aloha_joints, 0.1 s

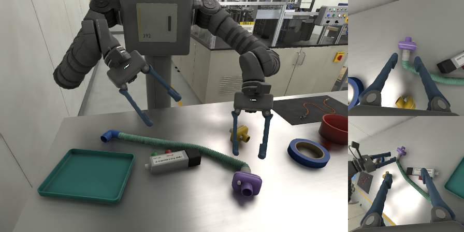R joints 51 21 -36 100 -148 93 2, 627 4 1037, 39 65 -65, 48 -75 -46, 88. L joints 53 41 -49 95 -158 83 -7, 702 237 937, 61 -15 -78, -37 -92 -11, 50. Camera 1079 -8 1306, -84 8 -54, 8 100 2
[0.919, 0.716, -0.849, 1.665, -2.761, 1.456, -0.116, 0.40, 0.893, 0.360, -0.633, 1.753, -2.576, 1.621, 0.029, 0.71]

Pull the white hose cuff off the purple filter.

[0.923, 0.713, -0.858, 1.660, -2.760, 1.444, -0.105, 0.40, 0.893, 0.359, -0.637, 1.753, -2.578, 1.613, 0.040, 0.69]
